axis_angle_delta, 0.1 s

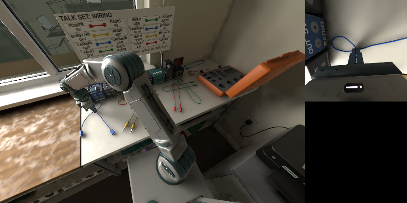R 484 356 16, 2 -6 -100, -96 -28 0, 2. Base. Camera -2 126 548, 62 -21 -75, -32 -95 0

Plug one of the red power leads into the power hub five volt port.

position: -0.5 -1.3 0.0; gripper: 0.0
base: 0.0 0.0 0.0
